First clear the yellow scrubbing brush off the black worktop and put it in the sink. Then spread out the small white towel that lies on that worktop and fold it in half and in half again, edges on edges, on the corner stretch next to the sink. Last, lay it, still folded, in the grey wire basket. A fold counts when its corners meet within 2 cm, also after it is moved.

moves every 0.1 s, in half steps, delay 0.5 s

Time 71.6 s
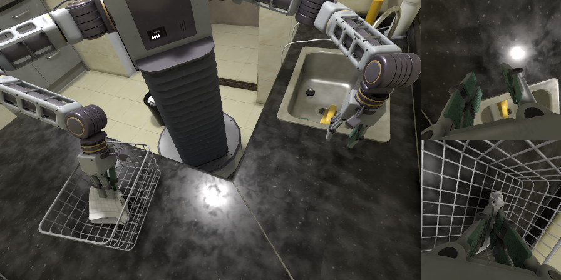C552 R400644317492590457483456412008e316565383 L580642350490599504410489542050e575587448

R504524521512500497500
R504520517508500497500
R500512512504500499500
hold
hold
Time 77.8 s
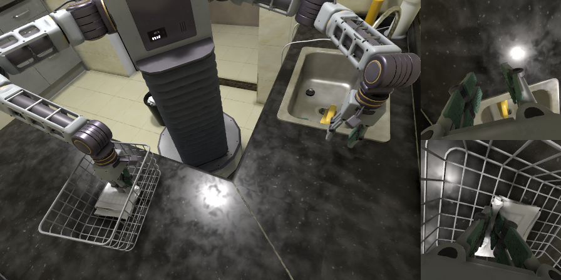C552 R403658326497599484481484403010e320567380 L580642350490599504410489542050e575588448

R495464492491500501500
R493446486487500502500
R491432479483500504500e489480509
R489424472479500504500e491478508
R484422460474500505500
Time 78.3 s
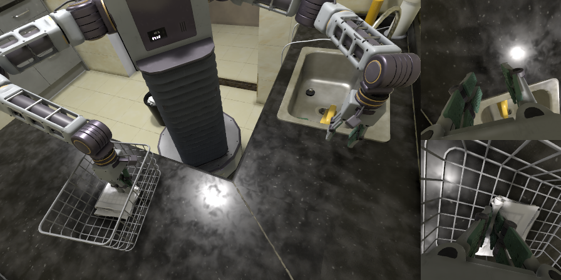C552 R402657325497599484481483403009e320567380 L580642350490599504410489542050e575588448

R482430450473500506500
R481448441474500505500
R481460434476500504500
R482480440481500503500
R486494449485500503500
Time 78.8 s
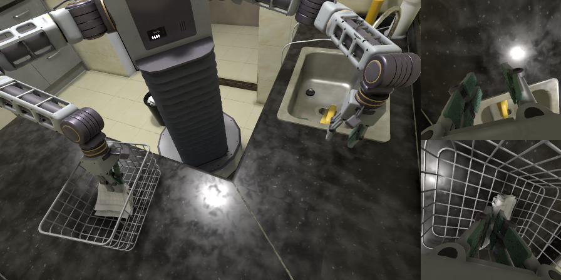C552 R400642320495595470482469407008e316563384 L580641350490599504410489542050e575586448

R491502465
R494504480496500501500
R497500492
hold
R501496502498500501500
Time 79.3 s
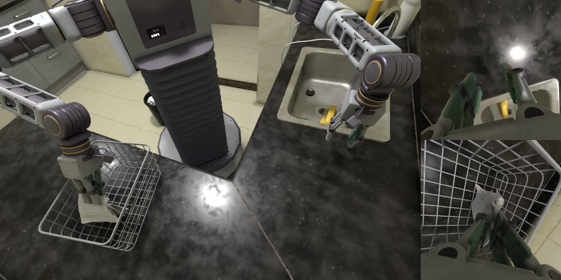C552 R395632304491587452483451414008e316562384 L579642350490599504410489542050e575586448

hold
R499498503
hold
hold
hold
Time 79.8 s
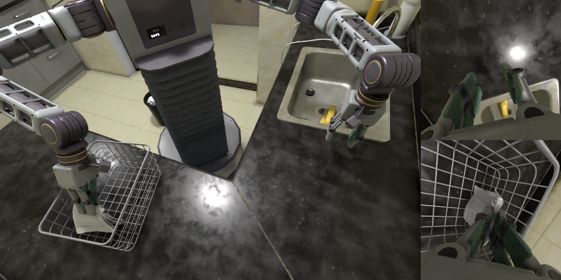C552 R394633300491586450484449415008e317562383 L579642350490599504410489542050e575586448

hold
hold
hold
hold
R500492500
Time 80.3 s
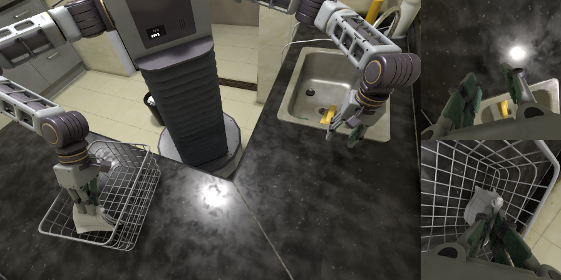C552 R394633300490586450484449416008e317563383 L580642350490599504410489542050e575586448

R500488500497500499500
R499482498
R497480499
R501488504
R503502512
R504518521
R503528527503500501500
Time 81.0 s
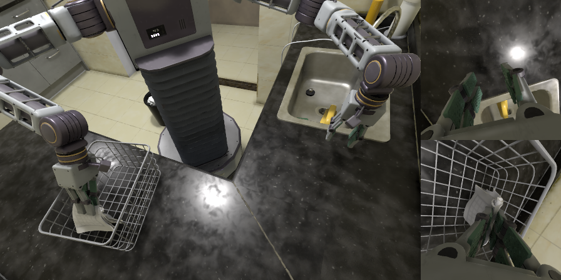C552 R394632300491586449484448416008e317562383 L580642350490599504410489542050e575586448

R506534534506500498500
R509532539511500498500
R513526546513500498500
R516518550518500498500
R515512545523502495500
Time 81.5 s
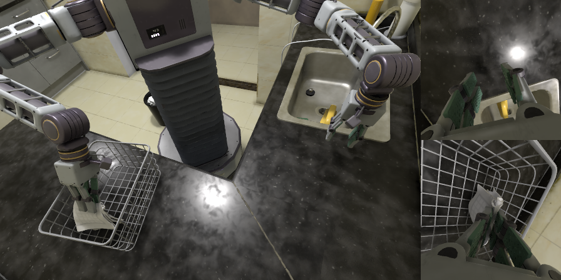C552 R395634303491586450484449416008e316563384 L580642350490599504410489542050e575586448

R512506537529502493500
R508502523533500493500
R506500513538500492500
R504500507541500493500
R503500505541500493500e534494471
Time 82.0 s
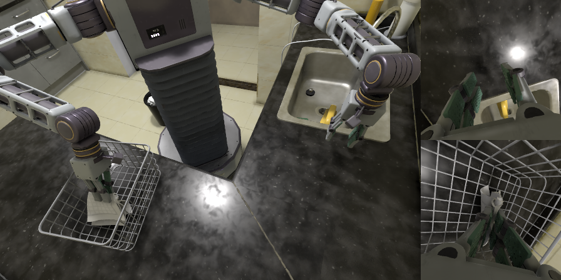C552 R398641314493592462482461409008e317564383 L580642350490599504410489542050e575586448

R503504508539500494500
R503506508539500494500
R502508511541500493500
R503512512538500492500
R504516517533500493500
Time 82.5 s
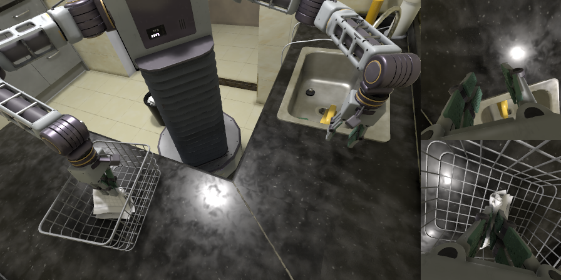C552 R400642317499600494481494402008e321564379 L579642350490599504410489542050e575586448

R504520521528500496500
R504526528519500497500
R506530534511500498500
R506532534506500498500
R504526528
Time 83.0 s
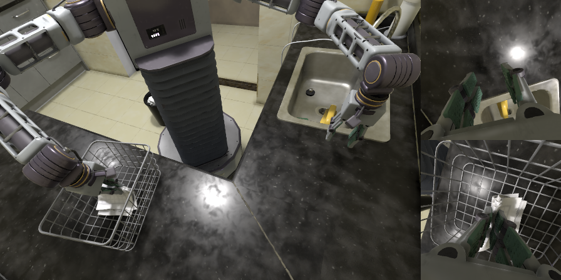C552 R401646320506596527482528406008e328566373 L580642350490599504410489542050e575586448

R501518521
R502510513
hold
hold
hold
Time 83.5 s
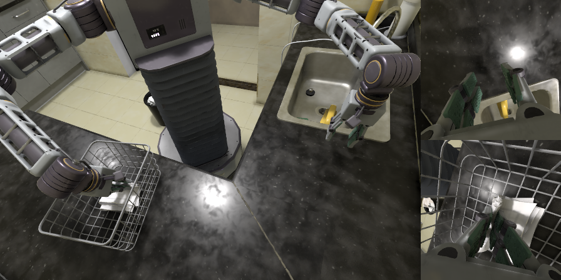C552 R403654327507593537482537409008e329569373 L579642350490599504410489542050e575586448

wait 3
R497490499496500501500
R497478495489500502500
R495462489479500504500
R494450483470500505500e483472514 Le496500493
R492442477464500507500
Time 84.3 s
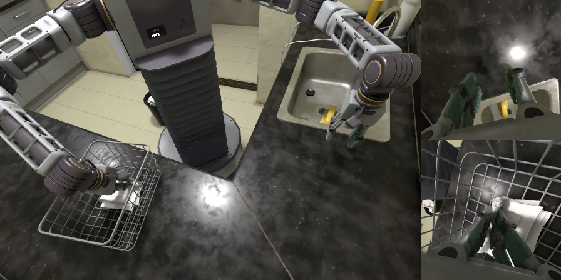C552 R403655328507593537482537409008e329570373 L580642350490599504410489542050e575586448

R491440475462500508500
R490442473462500508500
R489444472461500506500
R488450467461500506500
R487454461459500507500
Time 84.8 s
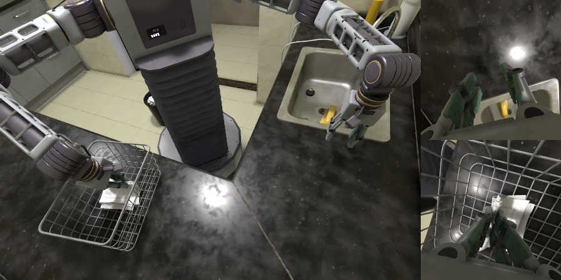C552 R401646324503599517481517403008e323564377 L580642350490599504410489542050e575586448

R486458457461500509500
R487464454462500508500
R487476451464500507500
R486486449466500506500
R488500455472500504500
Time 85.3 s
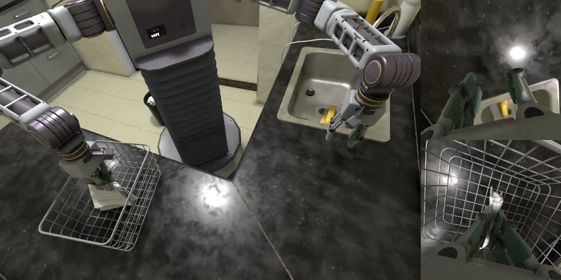C552 R398633316497598482481482403008e318561382 L579642350490599504410489542050e575586448

R491508465479500504500
R495518484485500503500
R499524503
R502530518
R504530524e504504495
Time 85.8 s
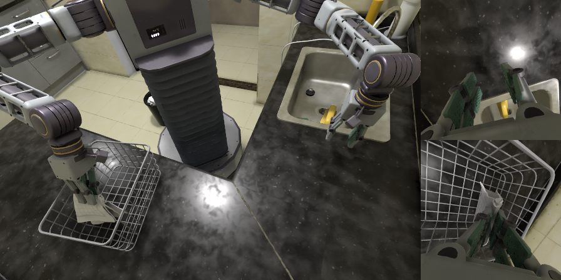C552 R395628303491589454483454413008e316562384 L579642350490599504410489542050e575586448

R505530530500500500500e504500495 Le496502493
R509526535502500499500
R511524543504500499500
R516514547504500499500
R517514551509500499500
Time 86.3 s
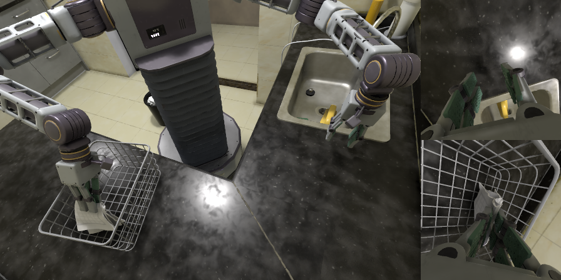C552 R395635303490585449484448416008e316564384 L579642350490599504410489542050e575586448

R517518551511500498500
R514524548515500497500
R513534546519500497500
R512538540521500496500
R510540534521500496500
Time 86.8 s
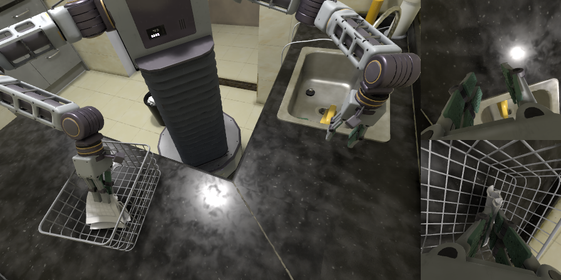C552 R398641314491588453483452414008e316564384 L580642350490599504410489542050e575586448

R507536529519500497500
R504532524515500497500
R502522518511500498500
R503512512508500497500
R503504508
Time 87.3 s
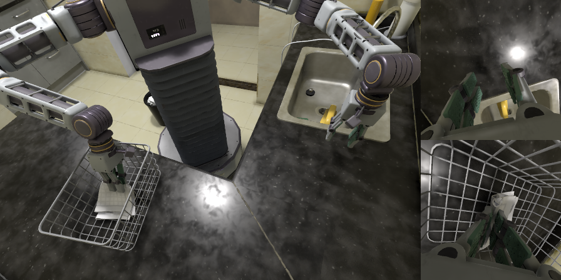C552 R402650324494594468482467407008e318566382 L580642350490599504410489542050e575586448

hold
hold
hold
R496490498
R496478493
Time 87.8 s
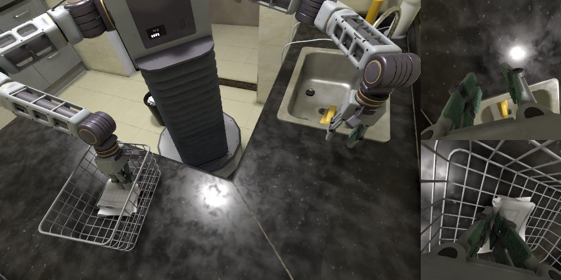C552 R403656328495597476482475405008e319568381 L579642350490599504410489542050e575586448

R495458484498500501500e502484499 Le496500493
R493442478e498480501
R491426475496500501500e498480504
R491418475496500501500
R493410474494500502500
R494408476494500502500
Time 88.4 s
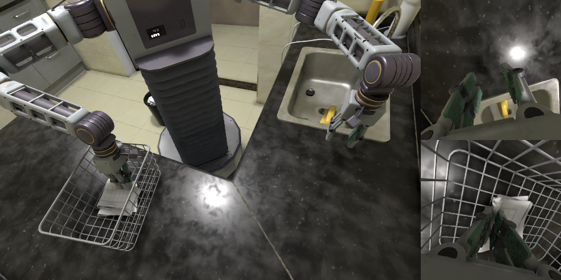C552 R402652326495597475482475405008e318566382 L580642350490599504410489542050e575586448

R496406479494500502500
R499404484 L502496503
R503404491497500502500 L509492511499500498500
R507402496e512468492 L522486519
R511402498496500501500 L541474533499500496500
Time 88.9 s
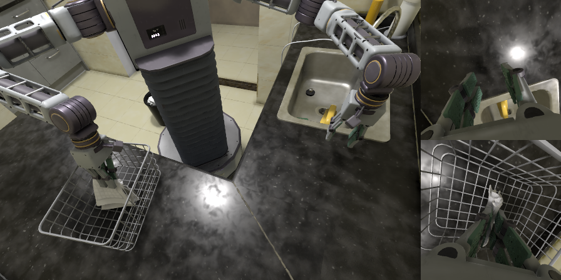C552 R400631320495596471482470406008e316562384 L579642350490599504410489542050e575586448

R516406499496498501500 L559464547498498494500
R534422504496494501500 L570458557497500492500
R554438510496488501500 L575456561497500492500
R579458515494480502500 L572458556496500493500
R598472522493474500500 L566460550496500493500
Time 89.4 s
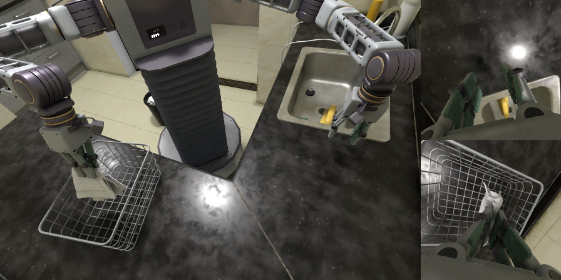C552 R401607317494594468482467407008e317555384 L584639353492600504410491542050e577585452

R610482526493470500500e562472460 L550470539498500494500
R610486526493470500500e566472462 L529480526
R610492526492470498500e569478462 L513488513
R609502524493470497500e570488464
R609510524493470497500e569492467
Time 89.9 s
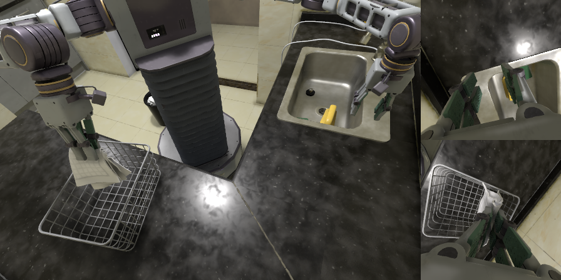C552 R418593319498593463495463407008e326549377 L603629367498600500409498542050e583581465

R608516527493470497500e570498469
R608518527492468495500e574502471
R608518527494468494500e572502475
R607518526494470494500
R607518526492470495500 L497496502
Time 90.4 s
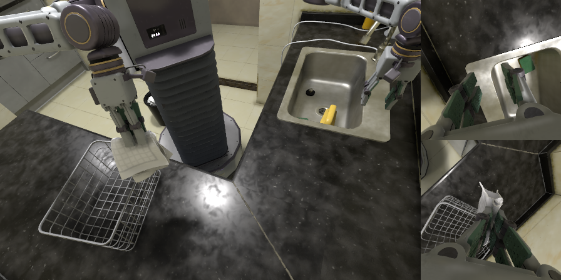C552 R447592325509591458518458411008e343544368 L607627370500600500409500542050e584580468

R607518526492470495500
R610518526492470495500
R608522523494470494500
R607526521494472494500
R605530518493472493500e582522497
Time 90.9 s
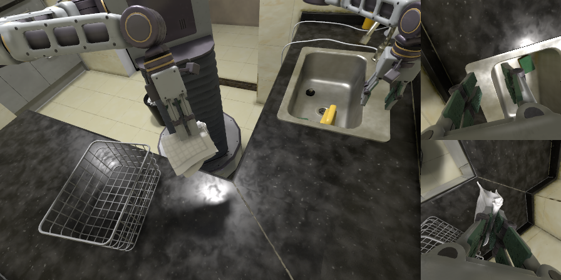C552 R476598331522588458540452422008e363544362 L607627370500600500409500542050e584579468

R605532518493472493500e582524501
R605532515495474492500e582530504
R606532517496474493500
R606532517495474492500
R604534516495474492500
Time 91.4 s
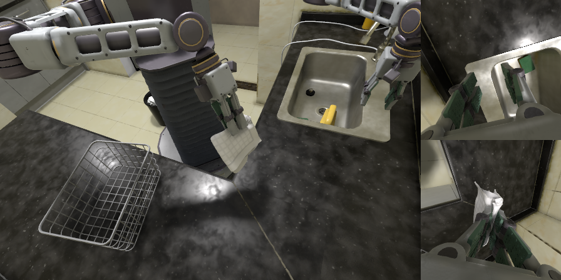C552 R505605337535585460556447436008e384548359 L607627370500600500409500542050e584579468

R602532514493476493500
R599530512493478493500
R591530512495482492500
R584528508496486493500
R580528505496492493500
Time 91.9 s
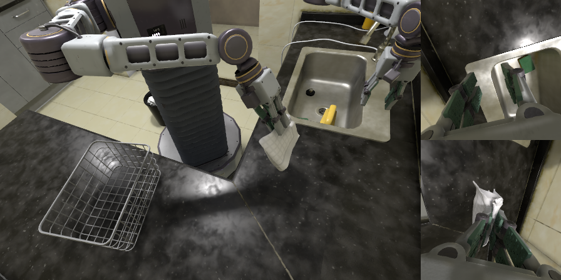C552 R534614341548581467566442452007e406556362 L607627370500600500409500542050e584579468

R575528506496494493500
R568530506497494495500
R558532505497494495500
R534538504498496497500
R507546507498498501500
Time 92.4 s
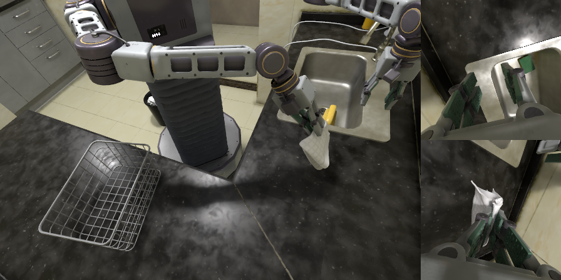C552 R559622344556578472569438464007e426565371 L607627370500600500409500542050e584579468

R481548508501500504500
R465548513503500508500
R453544516505500511500
R448540522506498513500
R444538524506498517500
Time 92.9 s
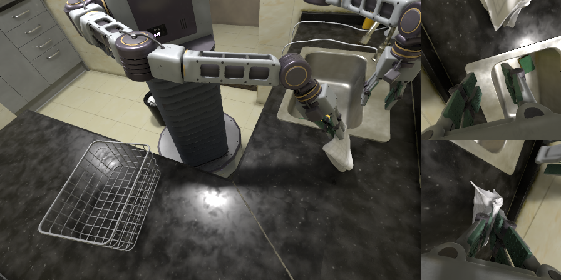C552 R572633346558577473570436467007e439574381 L607627370500600500409500542050e584579468

R447538525508498519500
R453540523508500519500
R460542519506500517500
R468538514507500514500
R473532510506500513500
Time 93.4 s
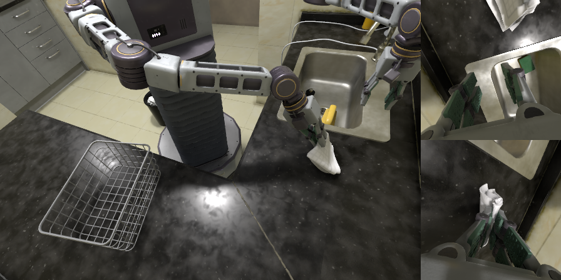C552 R561645350551583477575444465007e433576376 L607627370500600500409500542050e584579468

R481522508
R487514506502500506500
hold
R495498503501500502522
hold
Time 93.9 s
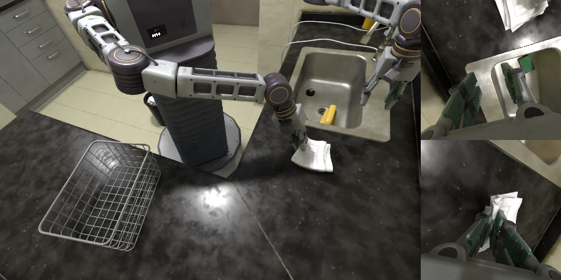C552 R552656354539590482582457462007e432579375 L607627370500600500409500542050e584579468

hold
hold
hold
hold
hold
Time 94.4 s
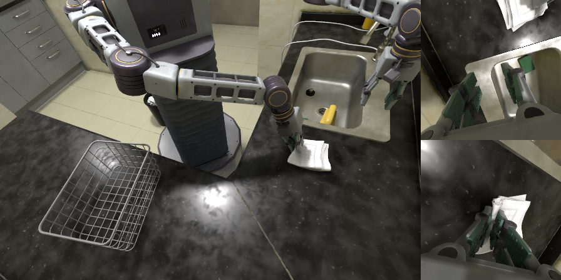C552 R551658355537591483583459461019e432580376 L607627370500600500409500542050e584579468

hold
R496494501
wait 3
R494488502
R489478505
R480460506
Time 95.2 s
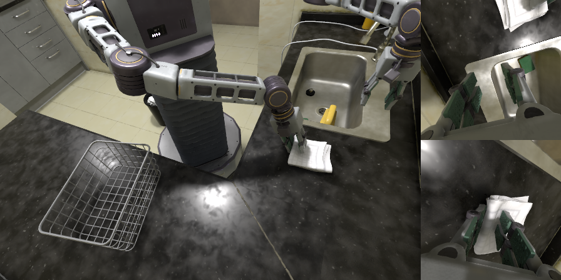C552 R551658355537592483583460461030e432580376 L607627370500600500409500542050e584579468

R469450508502502503505 L496496501
R449444502508508509500 L487500494
R432448499512514514506 L475506488499500498503
R415450494515520519500 L454516477
R405456490519524521500 L438526467500500500505e490510473
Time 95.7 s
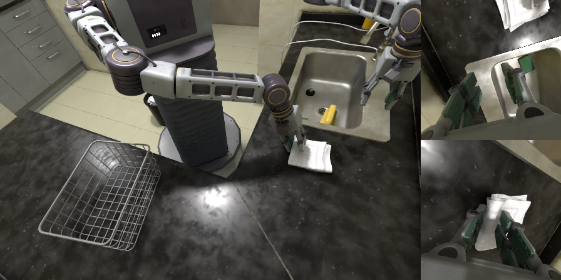C552 R549654356537591483583459461030e429578373 L607627370500600500409500542050e584579468

R406462487516530518500 L425532458
R412470486514534515500 L420532454
R417474487512536511500 L416534455500500500503
R419476486509538511500 L418534458
R421476485508538509500e457480485 L422534460
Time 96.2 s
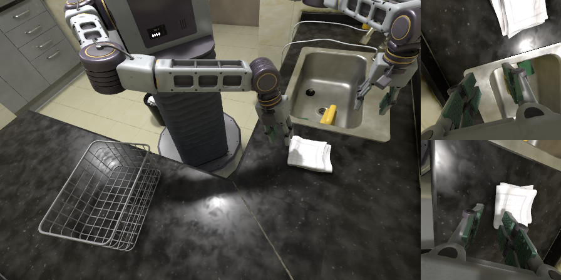C552 R531641355523597488580474446039e418569366 L599631365500600500409500542057e583581465

R421478485508538509500 L428528466
R423480484508538509500 L446522476
R421480485508540509500 L462514486
R421478485508540509500 L482504495
R423478484508538509503
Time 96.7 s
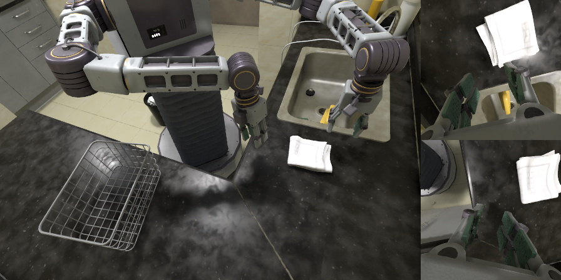C552 R510635351512599492561487422039e404564361 L578640354500600500409500542059e578586455

R426480486507538507500
R429484487506538506504 L498496501
R437488488505540504500
R443494489504540502503
R450496489501538502500
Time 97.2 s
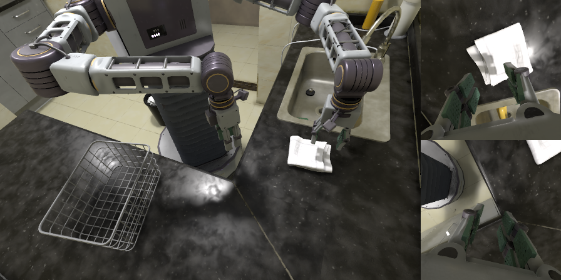C552 R491630347503600497531496405041e389560358 L570644350500600500409500542059e576588451

R454498492500534500500
R465496494500526500500
R476498496500516500500
R487498499500508500500
R496498501
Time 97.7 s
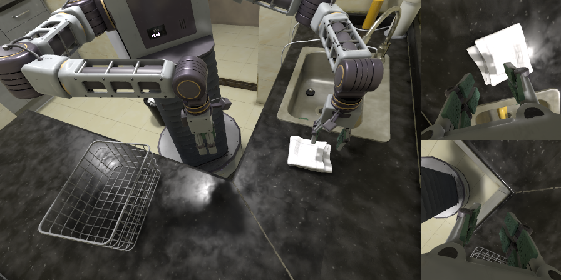C552 R475628344500600500496500400049e376559357 L570644350500600500409500542059e576588451

hold
hold
hold
hold
L498506501500500500497
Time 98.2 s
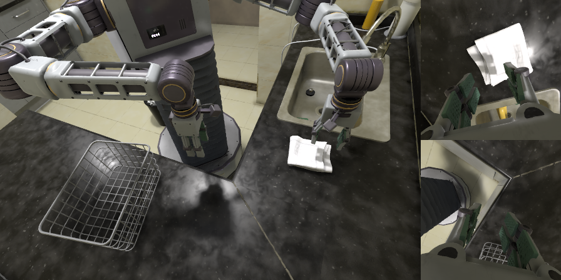C552 R470628342501600500483500402049e371559358 L570644350500600500409500542059e576588451

L497518499
L497534499501500502492
L497546499501500502492
L497550499501500502500
L496542498
L497530499498500501500e493506490
L498520501
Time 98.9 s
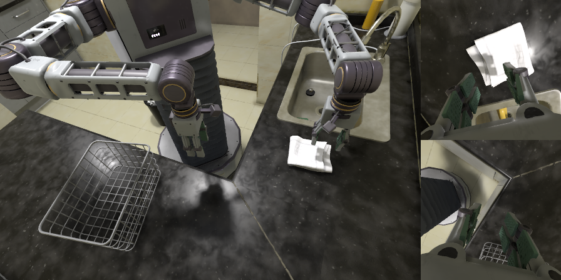C552 R470628342500600500483500402049e371559358 L570647350499600500409499542054e575590450

L499510503
L498506501500500500500
hold
hold
hold
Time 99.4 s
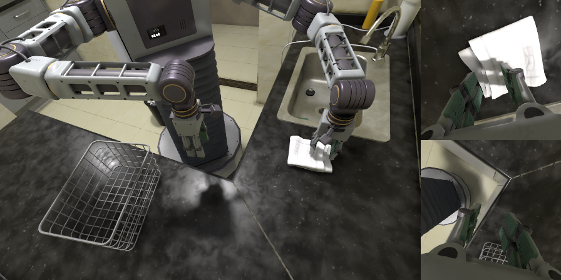C552 R470628342500600500483500402049e371559358 L570659349498600501409497542048e574593450

L495498503
L492498505500500500490
L488498508500500500490
L486498507500500500490
L486498507
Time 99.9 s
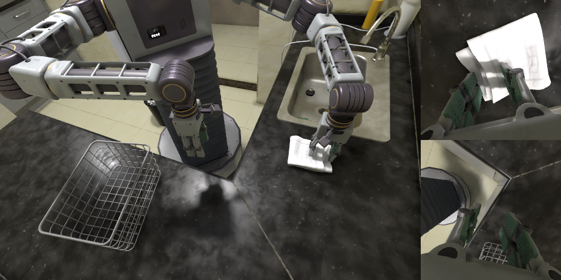C552 R470628342500600500483500402049e371559358 L570660349497600501409497542048e574593449

L486496507
L486496507
L486498507500500500490
L491498504499500498490
L495498503500500500490
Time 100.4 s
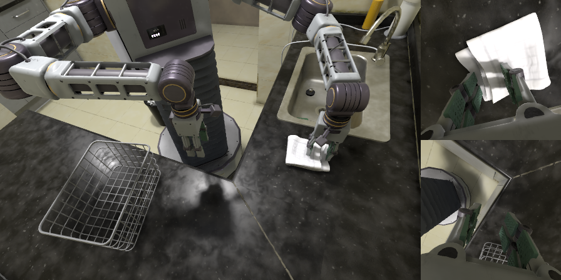C552 R470628342500600500483500402049e371559358 L568660350497600501409497542048e574594450

L498498501500500500490
L498498501500500500490
L498498501499500498490
L498498501499500498491
L498498501500500500495
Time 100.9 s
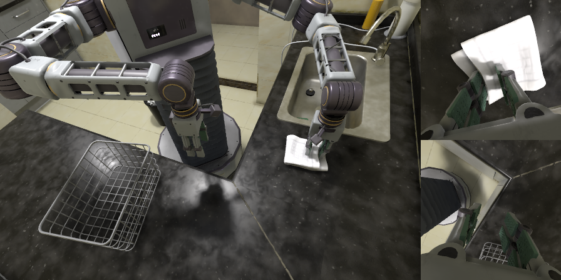C552 R470628343500600500483500402049e371559358 L565660352497600501409497542027e575594451

L498498501
hold
hold
L503494501
L508490497500500500490
